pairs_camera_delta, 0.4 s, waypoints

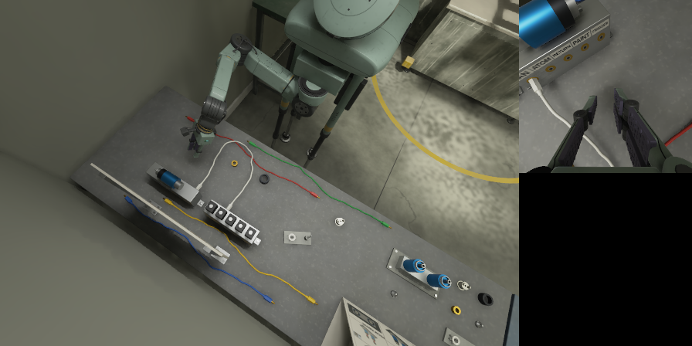R -267 -94 968, -46 50 73, -39 -85 35, 27. Base. Camera 968, 7 -36 -93

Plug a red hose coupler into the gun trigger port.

position x=-24 y=-94 z=+37 rotation rx=-5.0 ry=+13.8 rz=+21.9
